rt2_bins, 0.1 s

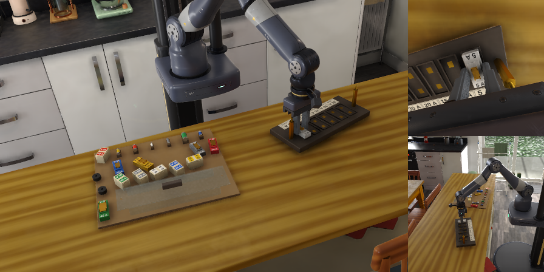R 556 214 43, 1 0 -100, 27 -96 1, 25. Base. Camera 1523 -341 823, -79 20 -58, 30 95 -9

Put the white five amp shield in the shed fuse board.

0 128 128 129 128 128 128 254 128 128 128
